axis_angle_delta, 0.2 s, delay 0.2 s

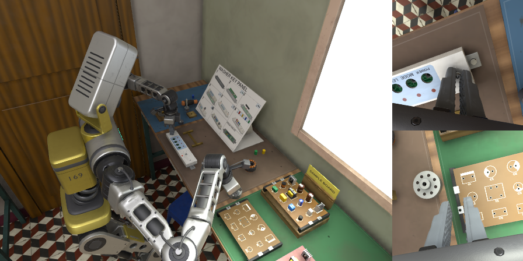R 427 -311 134, 43 0 -90, 0 -100 0, 17. L 390 204 41, 0 0 -100, 55 84 0, 7. Base. Camera 27 -795 932, 34 69 -64, 90 -45 0

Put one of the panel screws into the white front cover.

right position: 0.0 0.0 0.0
left position: 0.0 0.0 -0.2; rotation: 0.00 0.00 -1.00 13.0; gripper: 0.0
base: 0.0 0.0 0.0
